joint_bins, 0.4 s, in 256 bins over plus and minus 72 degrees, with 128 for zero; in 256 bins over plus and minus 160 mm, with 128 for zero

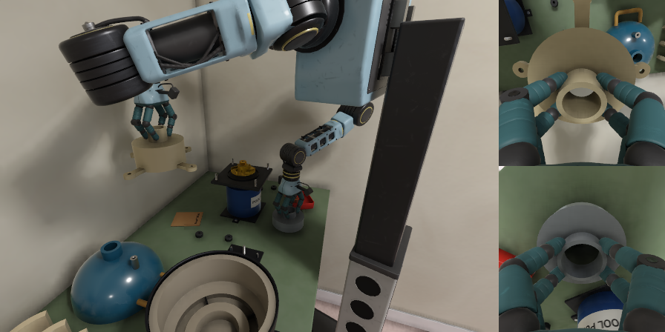R joints 4 28 -70 98 13 -73 -9, 212 -80 68, 1 0 -100, 21 98 1, 35, tips 20 -25 130, 19 26 131, -19 27 131, -19 -26 130. L joints 61 54 -62 106 75 -98 -34, 466 245 396, 0 0 -100, -17 99 0, 30, tips 18 23 130, 19 -23 130, -19 -24 130, -19 24 130. Torso joints 929. Base. Camera -152 631 594, 56 -73 -40, -80 -61 -1

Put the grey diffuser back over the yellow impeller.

134 136 133 163 138 99 124 47 128 128 128 128 129 129 128 128 129 128 128 129 128 128 128 128 128 128 128 33 128 128 128 128 128 128 128 128 128 128 128 128 128 128 128 128
